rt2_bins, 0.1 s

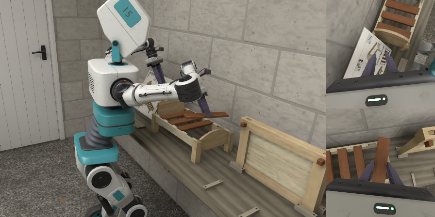R 460 -243 229, 43 -7 -90, -15 -99 1, 47. L 405 223 268, 27 -33 -91, -78 -62 -1, 34. Base. Camera -247 -1327 731, 37 86 -36, 92 -38 4

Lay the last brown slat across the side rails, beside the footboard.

0 132 131 115 128 128 141 181 128 128 128 128 128 128 188 128 128 128
